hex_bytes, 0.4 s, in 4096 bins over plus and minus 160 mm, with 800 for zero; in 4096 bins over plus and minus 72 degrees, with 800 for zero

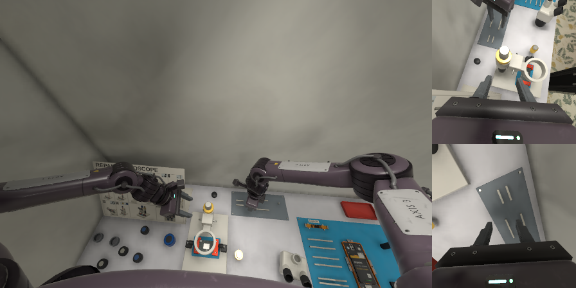R 173 755 296, 7 100 3, 38 -6 92, 52. L -107 625 231, 54 84 3, 7 -1 -100, 55. Base. Head 5 48. Camera 837, 0 74 67, 100 0 0

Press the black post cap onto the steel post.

D2E7F284680494C8C487F30D94E75096879C5CE800800800800800800
